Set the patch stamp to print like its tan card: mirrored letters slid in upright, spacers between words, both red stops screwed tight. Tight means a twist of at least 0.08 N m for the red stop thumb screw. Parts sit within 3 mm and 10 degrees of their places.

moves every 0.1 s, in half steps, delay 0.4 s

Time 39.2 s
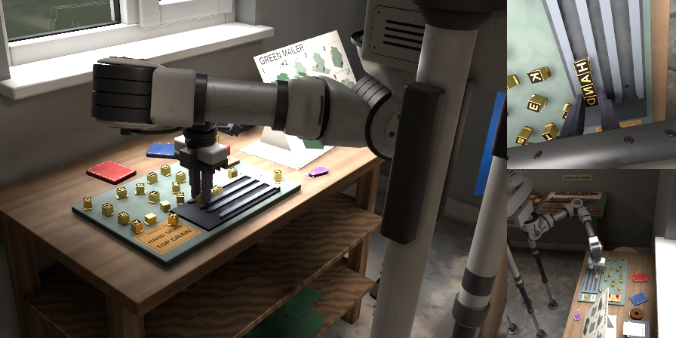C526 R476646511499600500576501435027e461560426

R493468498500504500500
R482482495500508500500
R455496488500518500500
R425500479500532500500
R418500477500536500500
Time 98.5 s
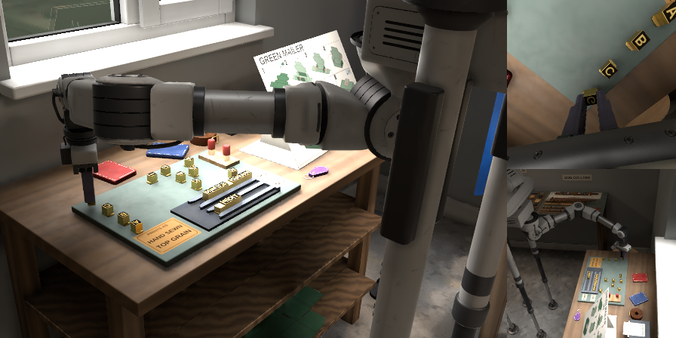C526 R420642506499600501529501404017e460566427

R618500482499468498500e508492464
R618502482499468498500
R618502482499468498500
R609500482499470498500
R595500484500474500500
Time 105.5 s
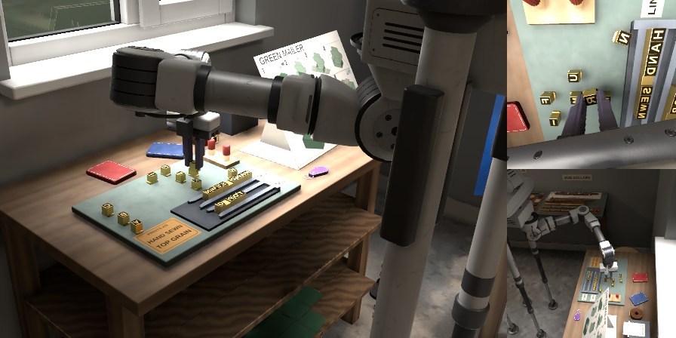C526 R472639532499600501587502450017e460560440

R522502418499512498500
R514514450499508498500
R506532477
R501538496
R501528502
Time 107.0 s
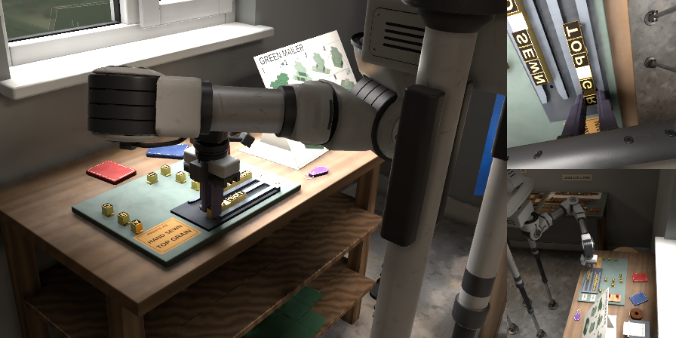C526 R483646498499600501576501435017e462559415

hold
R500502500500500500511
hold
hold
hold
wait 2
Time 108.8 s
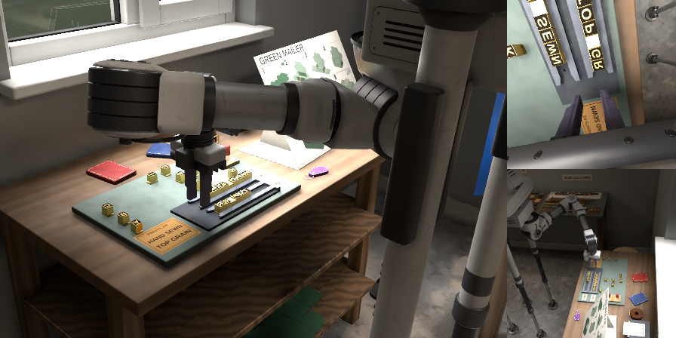C526 R473640497499600501575501434028e464556410

R469508488
hold
R500500500
hold
R500502500
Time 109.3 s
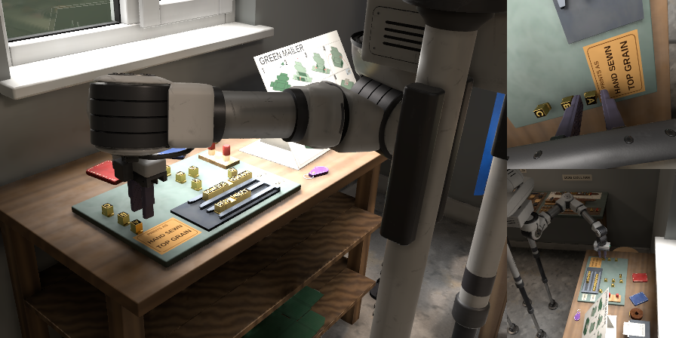C526 R448641486500600501571501430028e467557400

R500518500500502500500
R500532500500504500500
R498530501
R498520501
hold
hold
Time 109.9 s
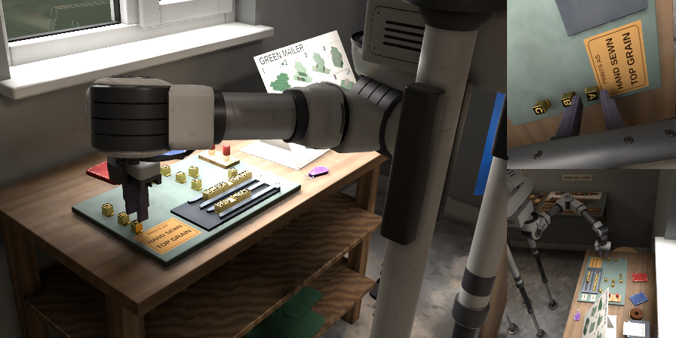C526 R447642485500600501571501429028e467558400

hold
R500500500500500500472
hold
hold
hold
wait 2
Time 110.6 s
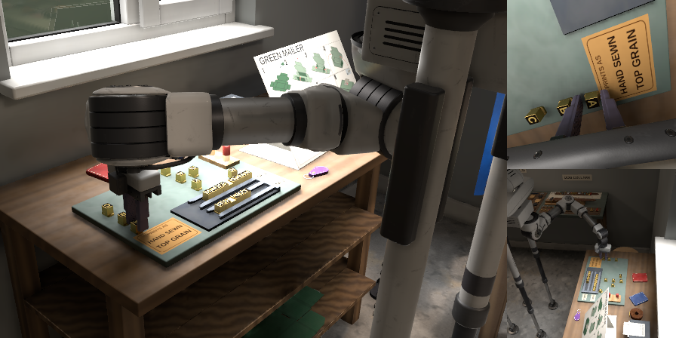C526 R447647485500600501570501429028e466561401

hold
hold
R504486499500494500500
R509464502500480500500
R516460506500454500500e503480497
R528478510500422500500e501492498
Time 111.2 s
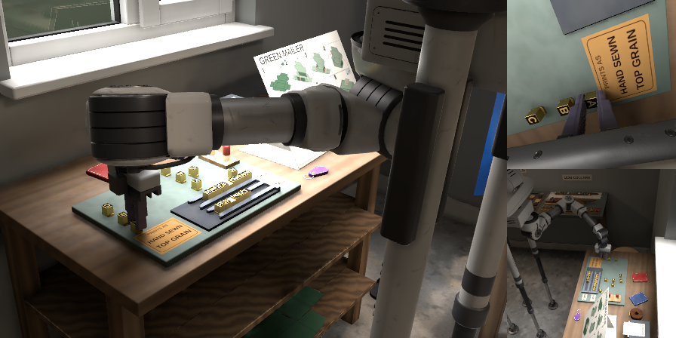C526 R447647486500600501570501429017e466561401

R536494510500402500500
R539500511500396500500
R539500511499394498500
R539500511499392498500
R539500511500392500500
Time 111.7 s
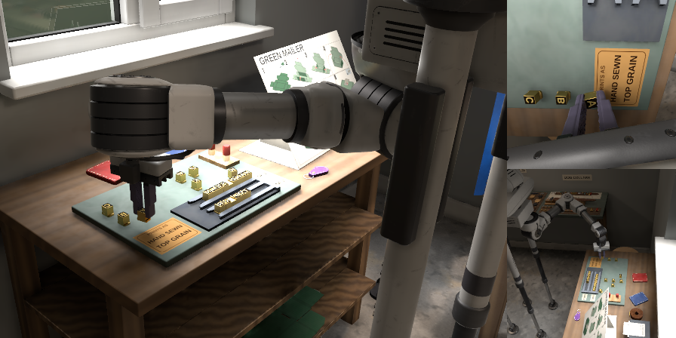C526 R451641487499600501594501465017e467558400

R539500513500394500500
R539500513500394500500e495508510
R539500511500392500500e495506512
R539500511500392500500e495504512
R539500511500394500500
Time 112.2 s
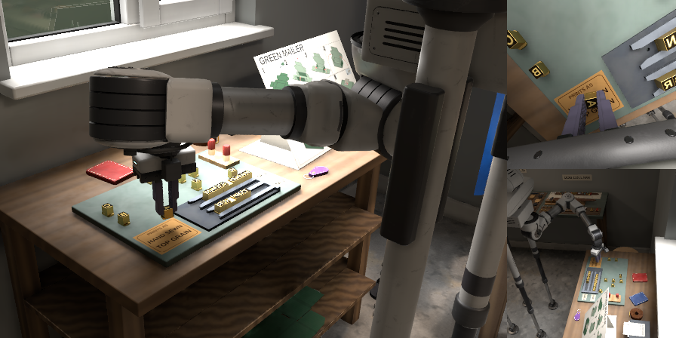C526 R462641490499600500581501559017e466556403

R539500511500394500500
R539500511500392500500
R536500510501400498500
R532500509501414498500
R523506508500434500500
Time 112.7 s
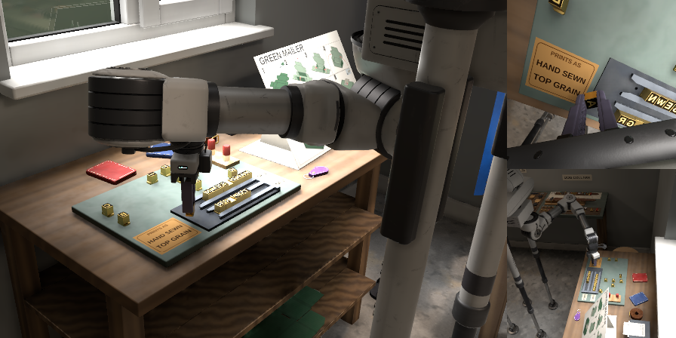C526 R473641493499600500496500600017e465557406

R514522506500460500500
R505528503500482500500
R502522499500494500500
R500512500
hold
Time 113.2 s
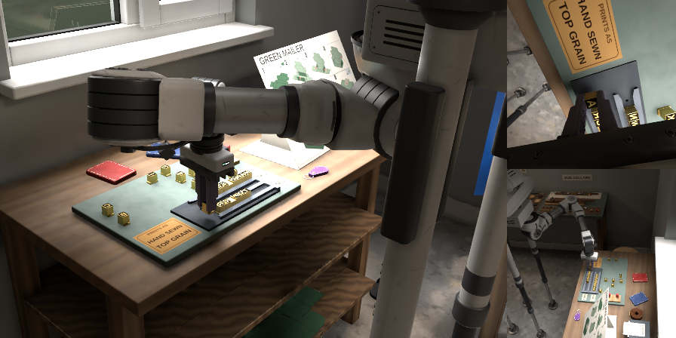C526 R481642496499600501427499569017e464558410

hold
R510504512
R520502523
R525502528
R523500527
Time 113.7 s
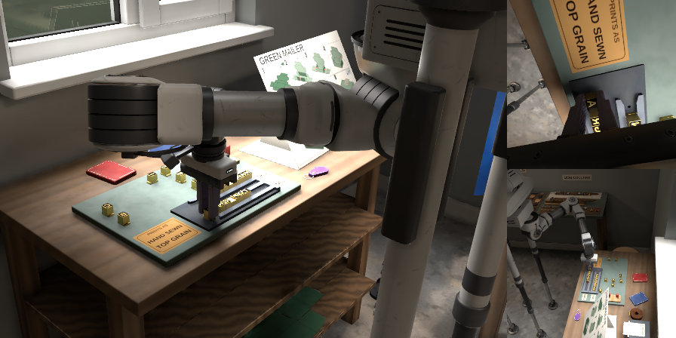C526 R481646496499600501424499565017e463561411

R516500518
hold
hold
hold
R500502500500500500511
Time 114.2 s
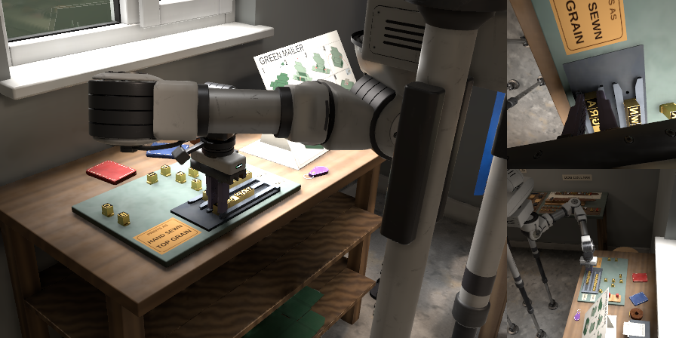C526 R486646502499600500424499565017e461562418

hold
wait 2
R500500500
hold
R499486502500502500500
R497464503500504500500
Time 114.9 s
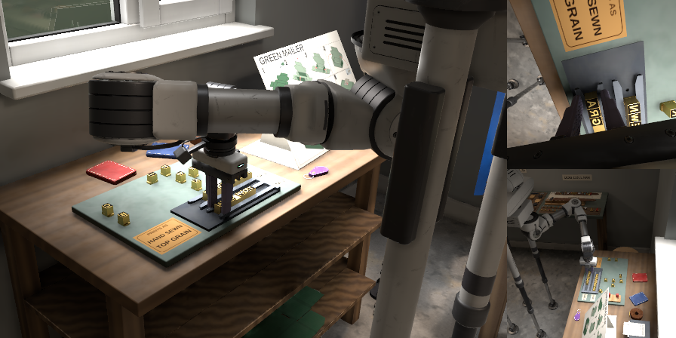C526 R486646502499600501424499565028e461562418

R482460516500520500500
R458478535500546500500
R438496556500570500500
R423502569500588500500
R415500578500598500500
R411498579500600500500
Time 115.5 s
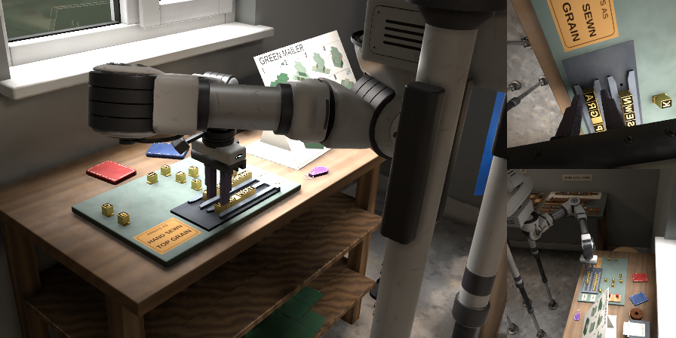C526 R485640503499600501428499570028e462559419

R413500578501600502500
R413500578501600502500
R423502569501588502500
R441508553502568501500
R465510531502542501500
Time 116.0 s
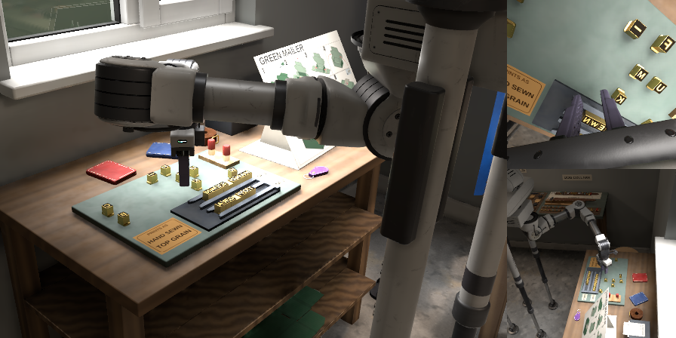C526 R464639522500600500500500600028e460561433

R485506513501518502500
hold
hold
R499518498500500500500
R499534498500502500500
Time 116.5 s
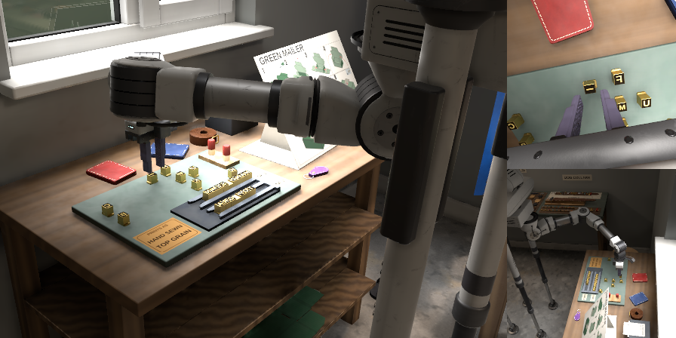C526 R446641538500600501565500576028e461566449

R500532500
R501520502
hold
hold
hold
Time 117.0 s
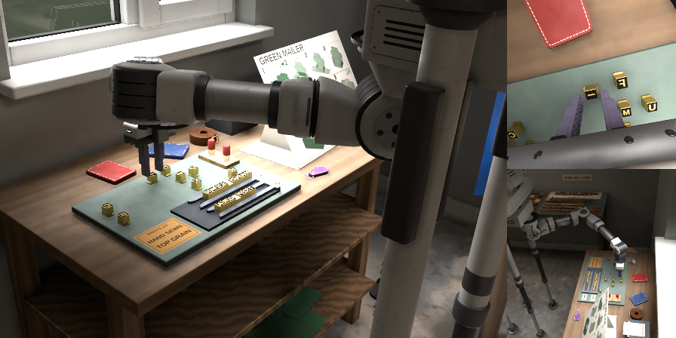C526 R446644537499600500566500575028e461567450

R500500500500500500472
hold
hold
hold
hold
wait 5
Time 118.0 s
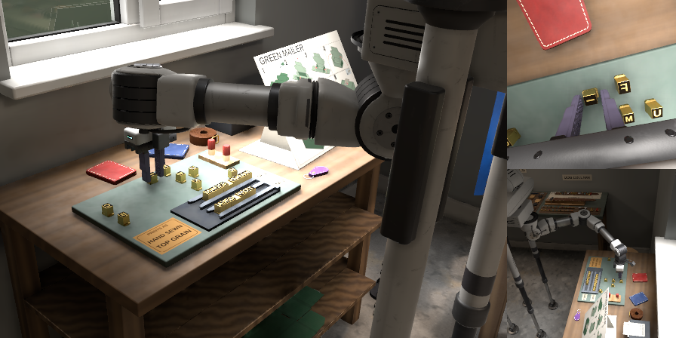C526 R446647538499600501566500575028e461569450

R504486493500506500500
R513462481500518500500
R532454459500542500500e493478450
R557468431500574500500
R574486413500594500500
R579496408499600498500
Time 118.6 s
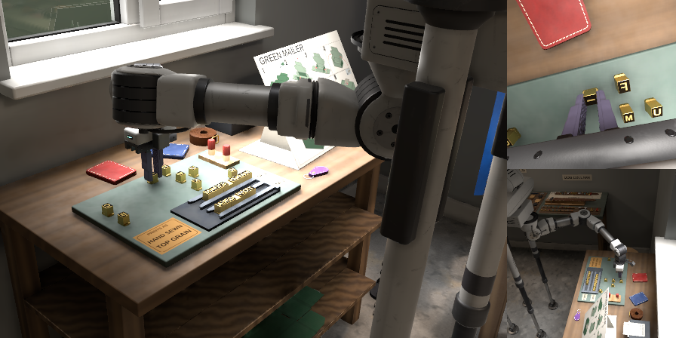C526 R447646537499600500567500574017e461568449

R578500406498600499500
R578502406498600499500
R574502413499594498500
R565500424499584498500
R548512444500562500500
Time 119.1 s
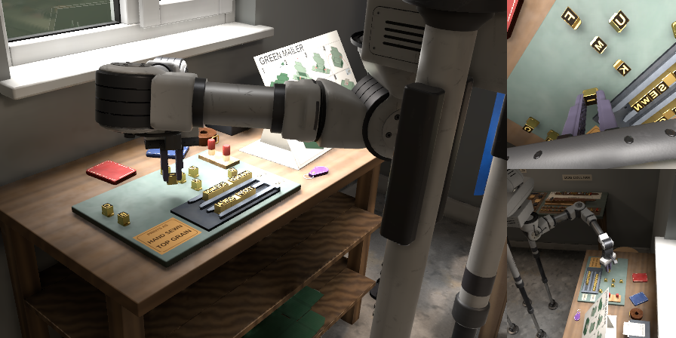C526 R464639516499600501600501507017e461562425

R528532467500536500500
R512538486498516499500
R503528495
R500514500500502500500
hold
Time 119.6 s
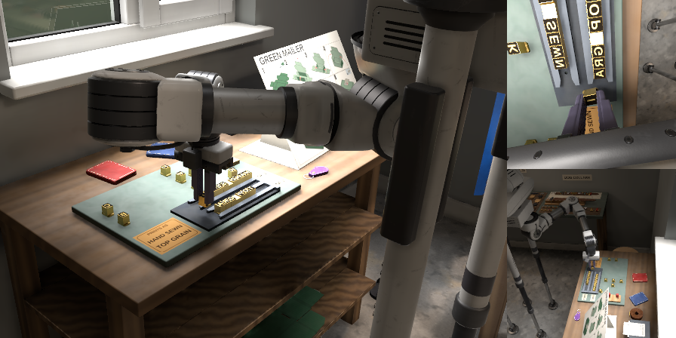C526 R479640498499600501581502441017e463559411

hold
R510504512
R521502523
R526502530
R525500528
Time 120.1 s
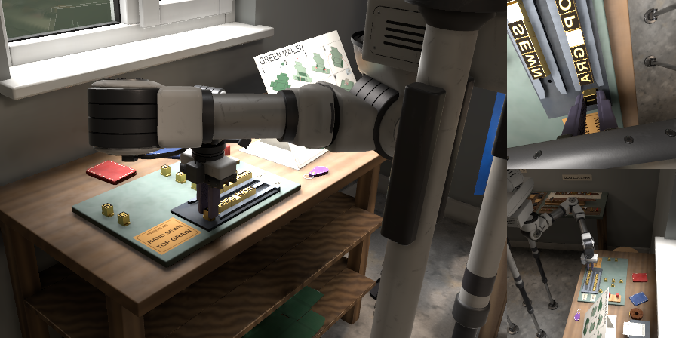C526 R481646496499600500576501435017e463562411

R516500518
hold
hold
hold
R501500502500500500510
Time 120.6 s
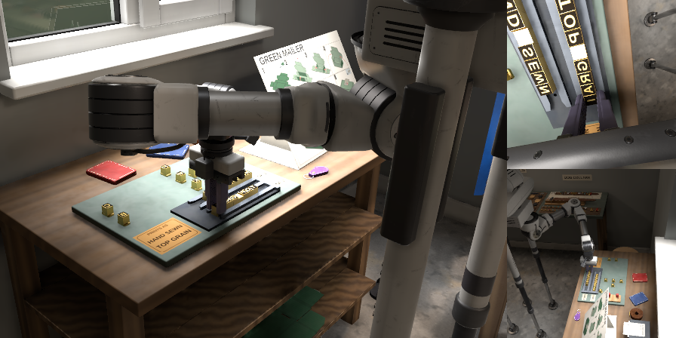C526 R485646501499600500576501435017e462563417

R501500502500500500506
hold
hold
hold
hold
hold
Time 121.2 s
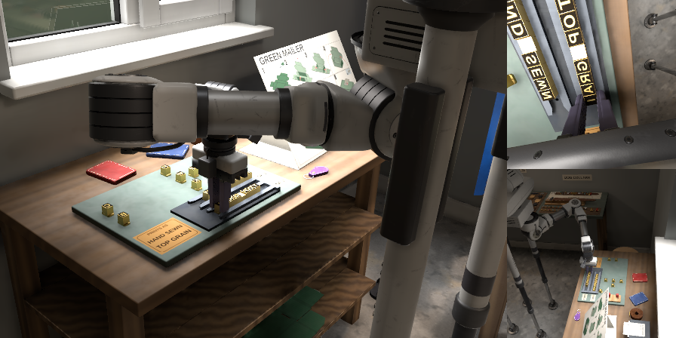C526 R486646502499600500576501435017e461563418

hold
R500492500
R500474500
R500470506
R501484518500504500500
R504496547500510500500
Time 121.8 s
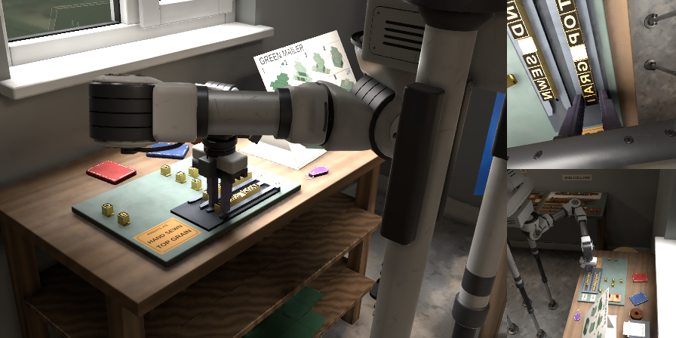C526 R486646502499600500576501435023e461563418

R507500579500516500500e490516578
R509500602500522500500
R509502608500524500500
R509500608500522500500
R509500606500522500500
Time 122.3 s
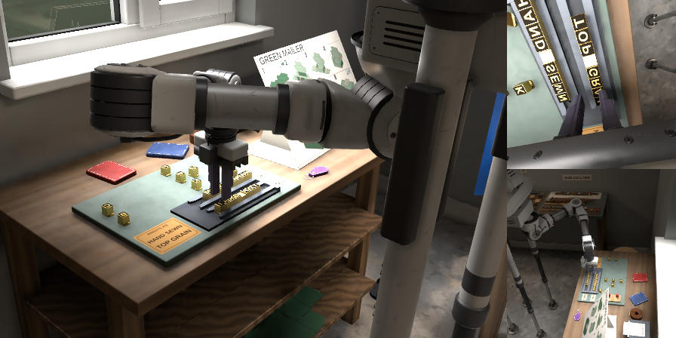C526 R487641509499600501573501431023e461561423

R509500593500520500500
R506500569502516501500
R502500541502508501500
R501500516
R501500504
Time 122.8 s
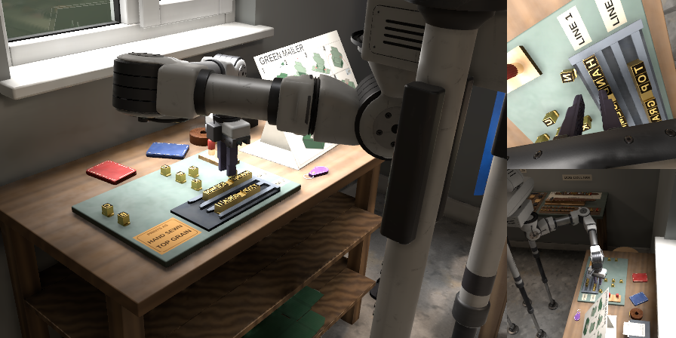C526 R489641538500600500557500418023e461564451

hold
R500500500500502500500
hold
R500500500500500500500
R500508500
R500526500500502500500
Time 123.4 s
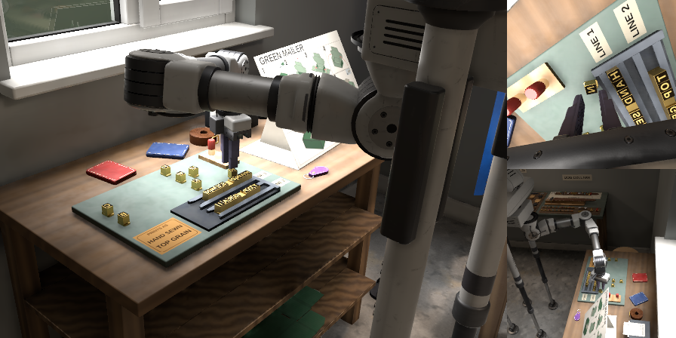C526 R490641545499600501552501415023e464565460

R500534500
R500526500
R500512500
R500504500
hold
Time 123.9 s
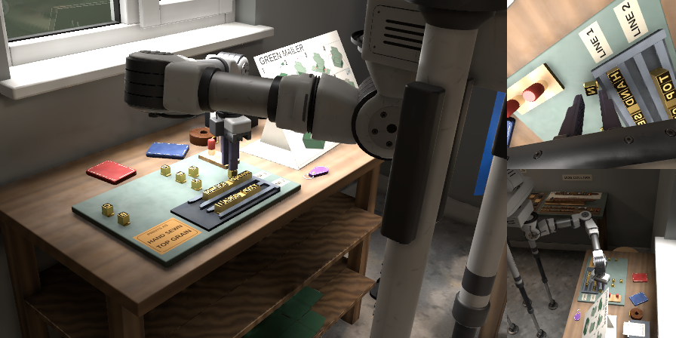C526 R490643545499600501551501414023e464567461

hold
R500500500500500500477
hold
hold
hold
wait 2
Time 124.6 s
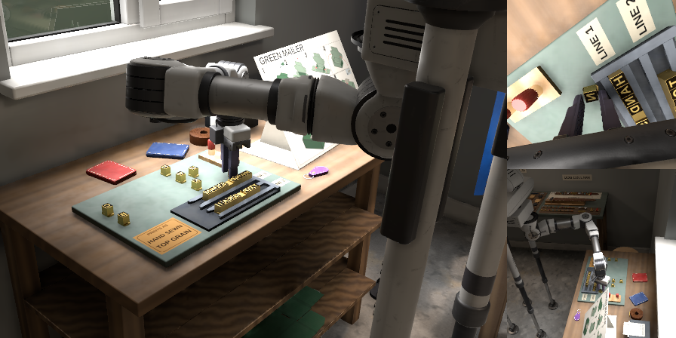C526 R490647546499600501551501414023e464569461

R500486492500498500500
R495462476500496500500
R488442445500490500500
R483436407500482500500
R477450382500478500500
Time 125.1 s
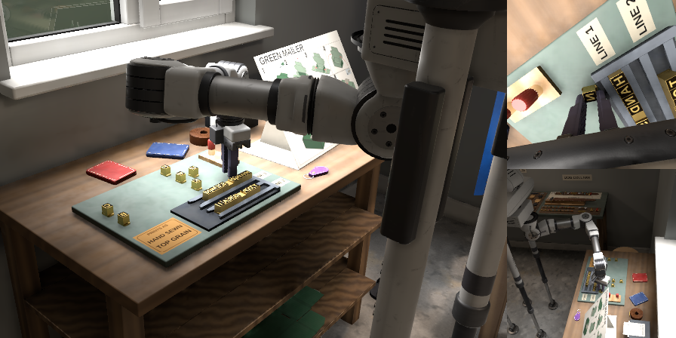C526 R490647545500600501551501414017e464569461

R475476374499476498500e492482369
R475496374499476498500e502494366
R475502376498476501500
R479504389498480501500
R486510417499484498500
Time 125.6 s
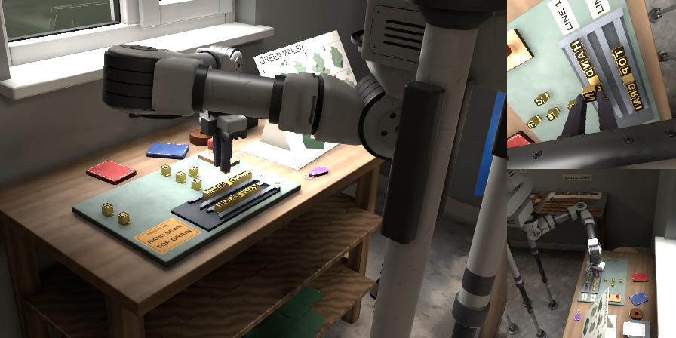C526 R486634524499600501562502422017e461559442

R490532451499490498500
R494560481
R499562496
R500540500
R500516500
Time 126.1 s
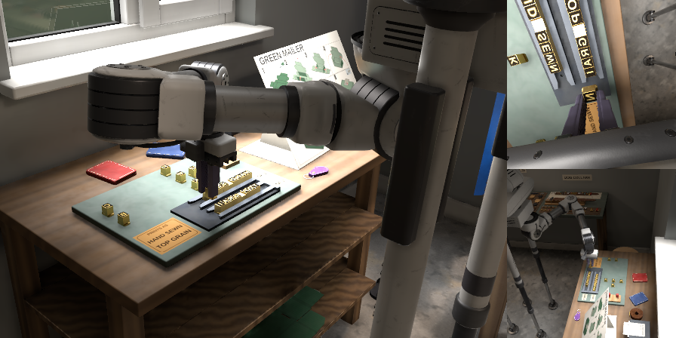C526 R481636496499600501576501435017e464558410

hold
hold
R512502511
R522502525
R526502532
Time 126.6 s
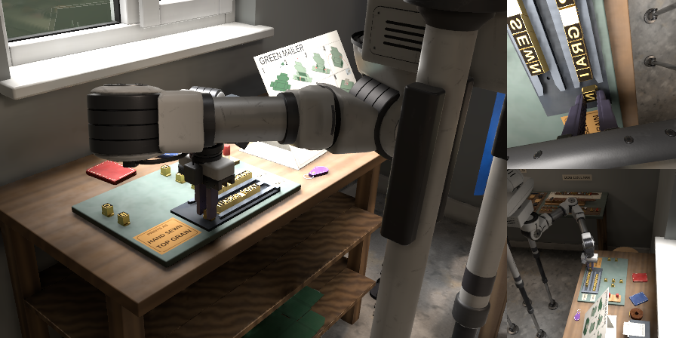C526 R480646495499600501576501435017e464563409

R526502532
R528502531
R526502530
R519502521
R513500515
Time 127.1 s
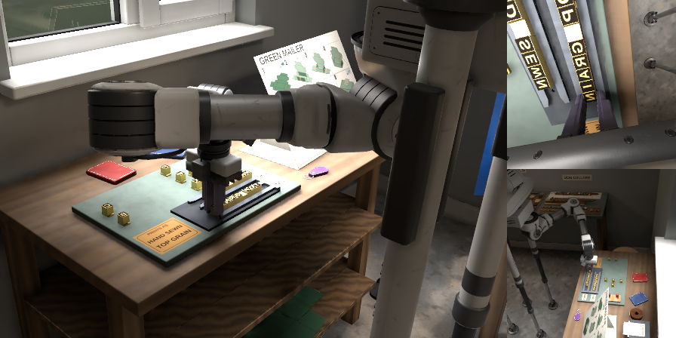C526 R484646500499600500576501435017e462564414

hold
hold
hold
R502500501500500500511
hold
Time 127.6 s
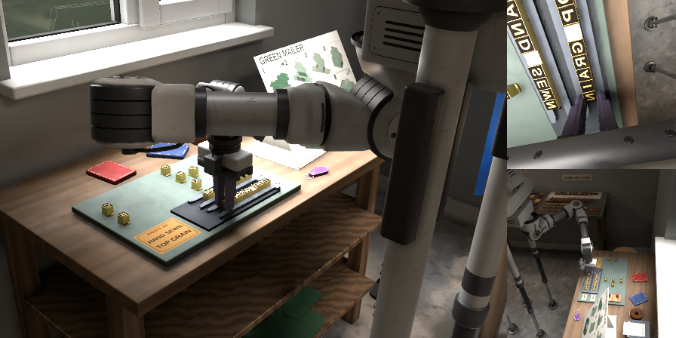C526 R489646505499600500576501435017e461565422

hold
hold
hold
R501500502
R501486502500498500500
R500462506500494500500e500488500
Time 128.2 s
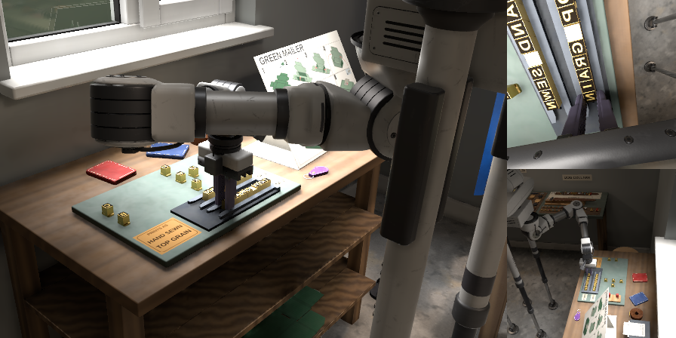C526 R489646505499600500576501435022e461564422

R498452528500478500500
R497460559500450500500
R496476593500424500500
R495488616500404500500
R499498628500396500500
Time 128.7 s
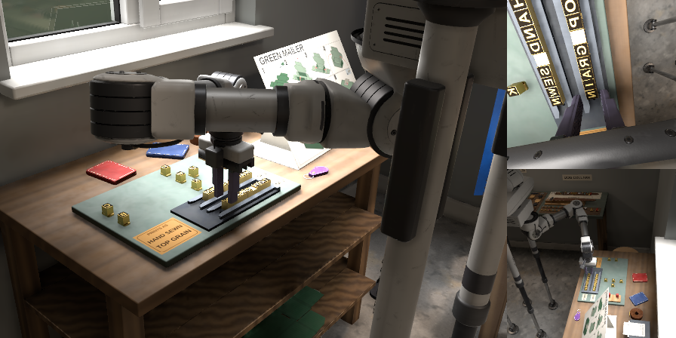C526 R489639508499600500581501441028e460562424

R497500630501392502500
R495500631501392502500
R495500631502392501500
R496498614502404501500
R497494587501428502500
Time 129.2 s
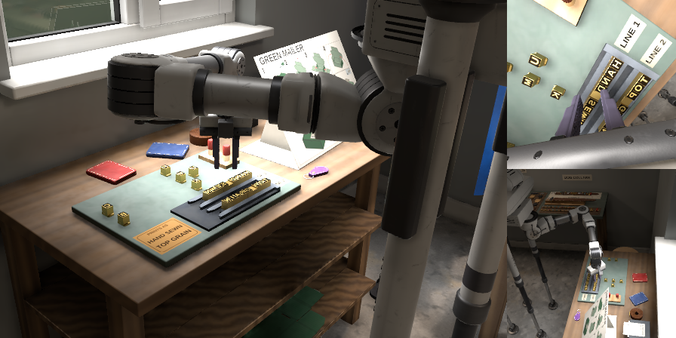C526 R488636538500600500597500523028e462564453

R497494551501456502500
R498496521502480501500
hold
hold
R500500500500502500500
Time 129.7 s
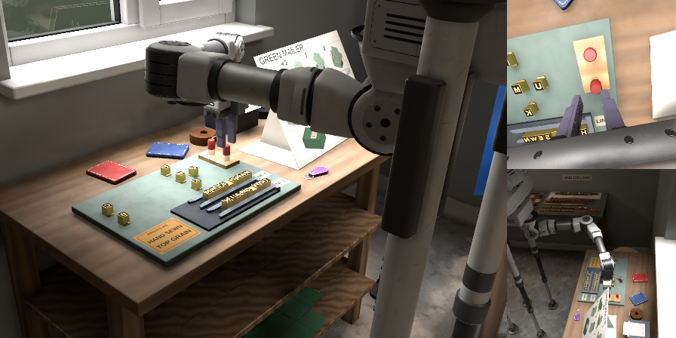C526 R488635564500600500555501583028e470565476

hold
hold
R499518502
R499536502
R501534502
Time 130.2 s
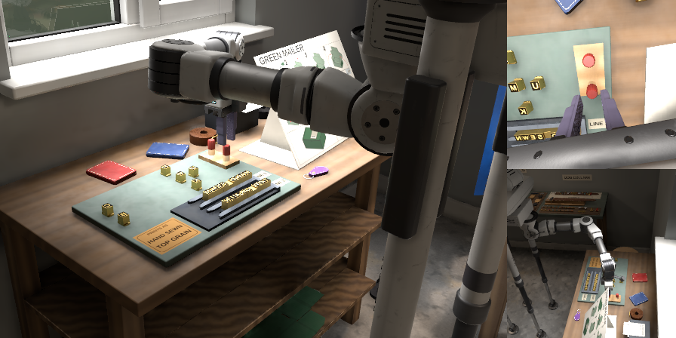C526 R488635565499600501554500584028e470565476

R501520502
hold
hold
hold
R500500500500500500472
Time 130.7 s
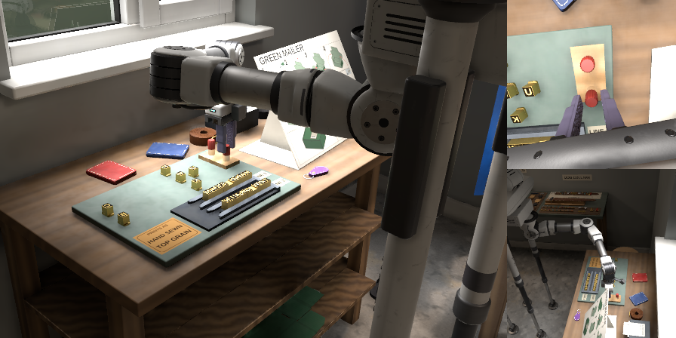C526 R487640565499600500554500584028e471568477

hold
hold
hold
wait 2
R500494500
R499482498
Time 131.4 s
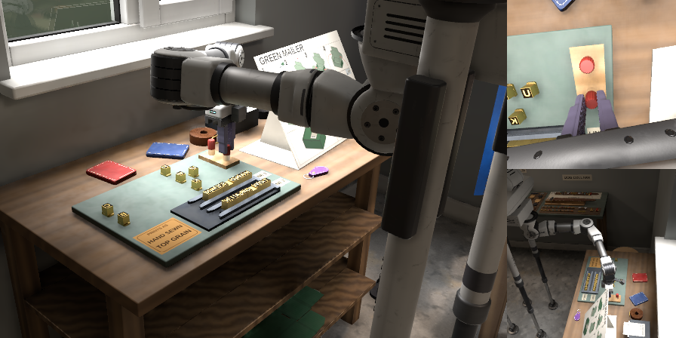C526 R487641565499600501554500584017e471569477

R498470492500494500500
R496464480500484500500
R493470454500464500500
R483484424500436500500
R479496402500420500500
R477500396499414498500
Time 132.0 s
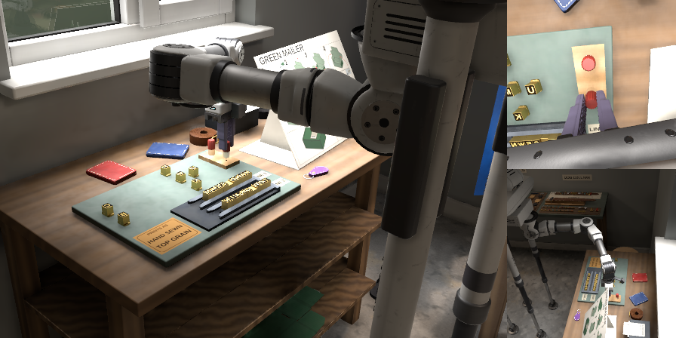C526 R487638565499600501552500585017e470567476

R477500396499414498500
R479500396499414498500
R479502396498414501500e487494395
R477502396498414501500e494498397
R481504410499424498500
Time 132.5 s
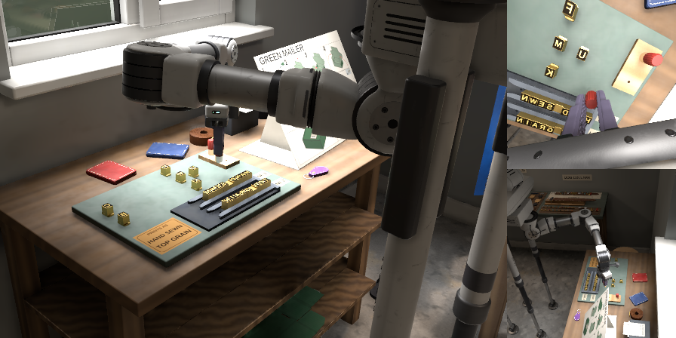C526 R483634544499600501497499600017e463562456

R486512431499442498500
R492514459500466500500
R497508484498486501500
hold
hold
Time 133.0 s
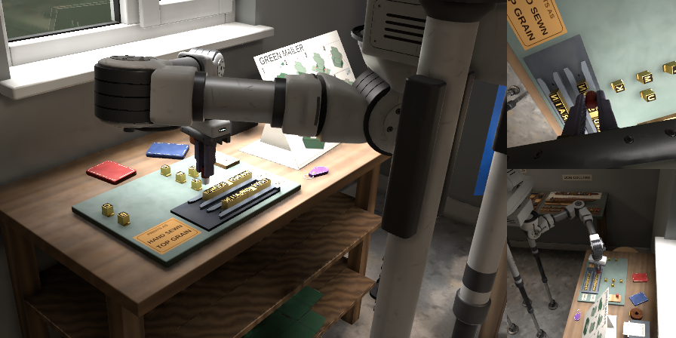C526 R477634515499600501425499566017e460561426

hold
R500514500
R500528500
R501526502
R500518500
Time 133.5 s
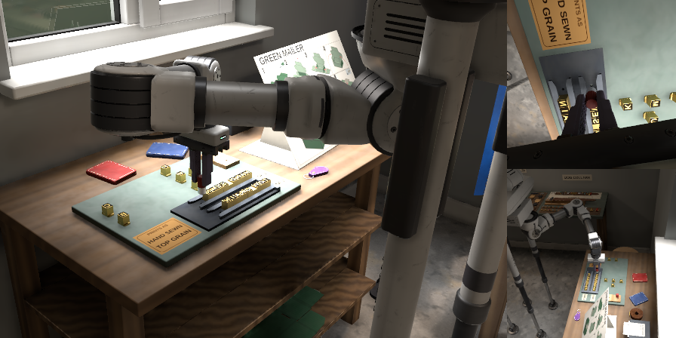C526 R476636512499600500418499557017e461561424

R500512500
R500508500
R501506502
hold
hold
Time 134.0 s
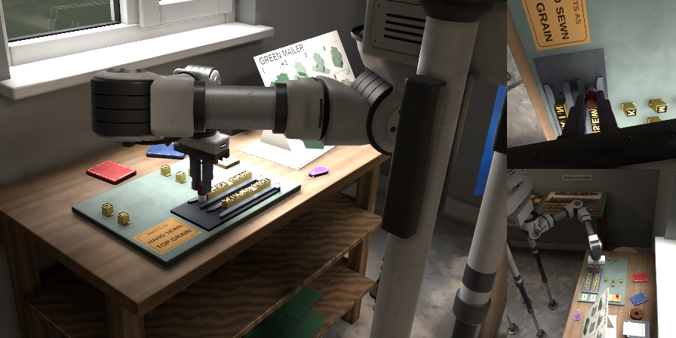C526 R476641512499600500418499557018e460563425

R501506502502548499500
R501506502502596499500
R501506502500616500500
R501506502500618500500
R501506502500618500500
R502506501500618500500
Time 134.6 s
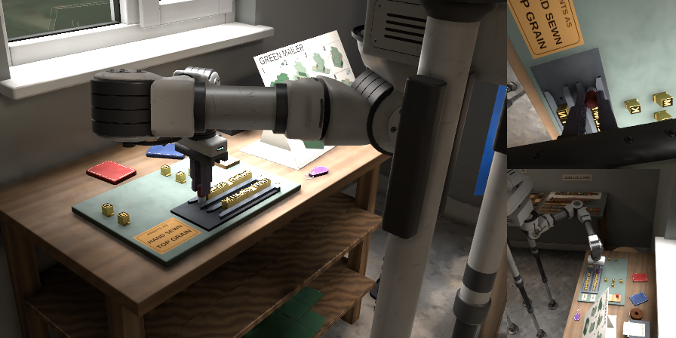C526 R476641512499600500434499575017e460563425

R502506499500618500500
R502504499500618500500
R500504500500620500500e501502502
R500504500500620500500
R500504500500618500500
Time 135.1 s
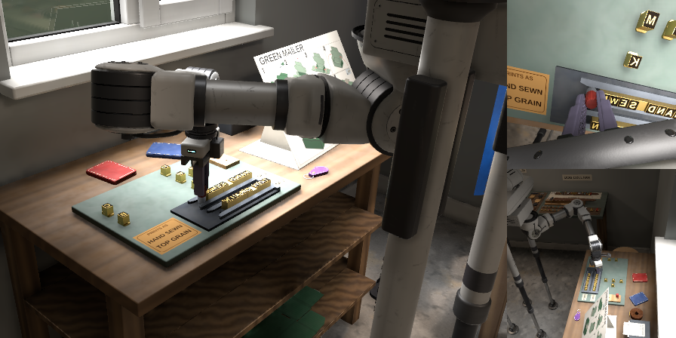C526 R476641512499600500534500594017e460561425

R500504500500618500500
R500504500500618500500
R500504500500618500500
R500504500500618500500
R500504500500618500500
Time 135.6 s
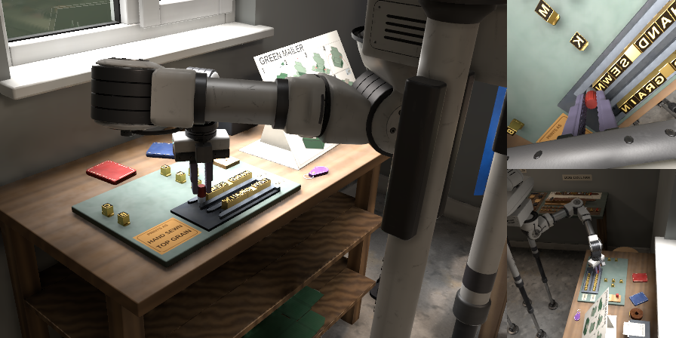C526 R476642512499600501599501513017e461560426

R500504500500618500500
R500504500500618500500
R500502500501618502500
R498502501501618502500
R498502501500618500500e499502498
